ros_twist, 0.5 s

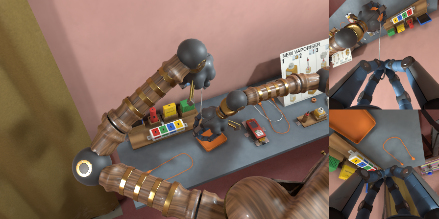R 594 43 198, 29 41 -86, -12 91 39, 3, tips 0 -10 178, 16 -1 178, 1 12 179, -14 -1 179. L 587 66 587, 38 -33 -86, 0 93 -36, 7, tips 0 14 177, 8 0 178, 1 -13 177, -14 1 177. Base. Camera -44 514 1425, 54 -27 -80, -51 -86 -6

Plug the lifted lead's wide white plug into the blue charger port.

right_twist: {linear: {x: 0.039, y: 0.008, z: 0.016}, angular: {x: -0.09, y: 0.09, z: -0.05}}
right_gripper: {position: 0.000}
right_thumb: {thumb_x: 0.000, thumb_y: -0.004, thumb_z: 0.003}
right_index: {index_x: 0.005, index_y: 0.000, index_z: 0.006}
right_middle: {middle_x: 0.000, middle_y: 0.006, middle_z: 0.006}
right_ring: {ring_x: -0.007, ring_y: -0.001, ring_z: 0.006}
left_twist: {linear: {x: 0.035, y: 0.039, z: -0.057}, angular: {x: 0.11, y: -0.04, z: -0.07}}
left_gripper: {position: 0.000}
left_thumb: {thumb_x: 0.000, thumb_y: 0.000, thumb_z: 0.000}
left_index: {index_x: 0.000, index_y: 0.000, index_z: 0.000}
left_middle: {middle_x: 0.000, middle_y: 0.000, middle_z: 0.000}
left_ring: {ring_x: 0.000, ring_y: 0.000, ring_z: 0.000}
cmd_vel: {linear: {x: 0.000, y: 0.000}, angular: {z: 0.000}}
